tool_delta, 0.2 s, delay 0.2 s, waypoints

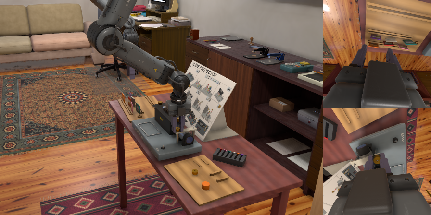R 71 608 1218, 0 100 1, -96 0 -26, 22. L -168 547 1760, 0 100 0, 29 0 -96, 59. Base. Camera 718, 0 39 92, 100 -1 0

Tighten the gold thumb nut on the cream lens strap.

R499500500500500501507 L500500500 B500500500
